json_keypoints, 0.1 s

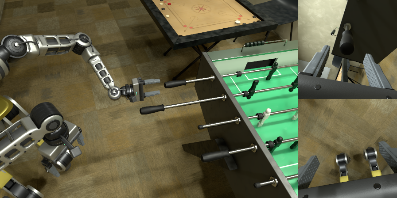R 465 3 916, 0 0 -100, 0 -100 0, 110. L 533 524 795, 78 63 0, 7 -8 -99, 62. Camera 844 -186 1575, -30 59 -75, 89 45 0
{"right": {"points": [465.4, 3.1, 1035.6, 465.4, 68.1, 915.6, 465.3, -61.9, 915.6]}, "left": {"points": [439.5, 448.2, 794.5, 535.8, 520.2, 754.0, 529.9, 527.0, 835.9]}}

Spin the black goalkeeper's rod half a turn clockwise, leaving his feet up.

{"left": {"points": [453.8, 459.9, 794.4, 550.1, 532.0, 755.5, 544.4, 538.5, 834.4]}}
